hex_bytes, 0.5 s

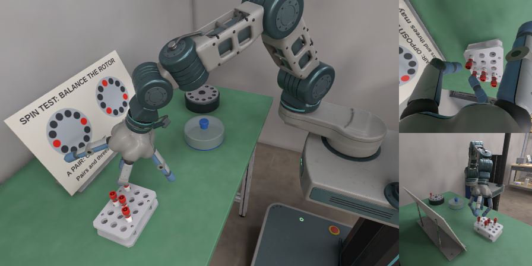R -211 495 434, -42 91 -4, 10 0 -100, 28, tips 0 -23 157, 124 0 138, 0 23 157, -124 0 138. Camera 610, -2 65 76, 100 4 0

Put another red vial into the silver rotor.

84580389A800800800D39800800800800800800800800800800800800
